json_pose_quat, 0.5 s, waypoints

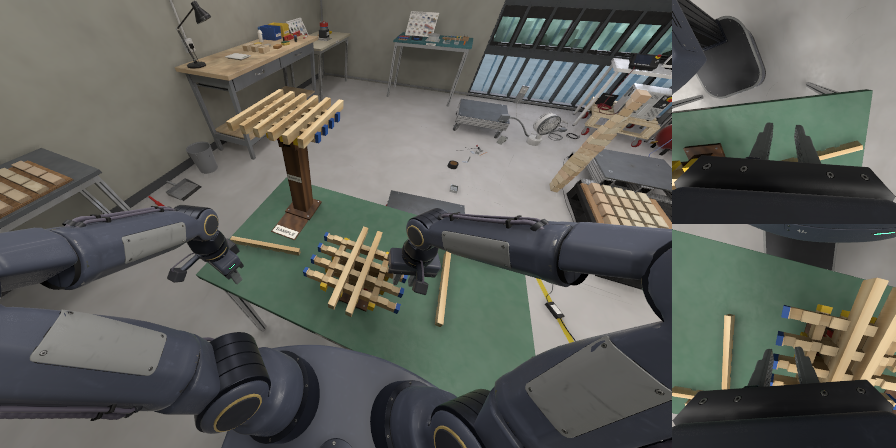R 358 -109 208, 0 0 -100, -9 100 0, 30. L 282 355 207, 0 0 -100, 40 91 0, 30. Base. Camera 48 16 771, 64 13 -76, 20 -98 0
{"right": {"position": [0.358, -0.109, 0.208], "rotation": [0.002, -0.046, 0.999, 0.002], "gripper": 0.030}, "left": {"position": [0.282, 0.355, 0.207], "rotation": [0.002, 0.207, 0.978, 0.002], "gripper": 0.030}, "base": [0.000, 0.000, 0.000]}

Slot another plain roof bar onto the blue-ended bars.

{"right": {"position": [0.329, -0.177, 0.206], "rotation": [-0.001, -0.137, 0.991, 0.001]}}
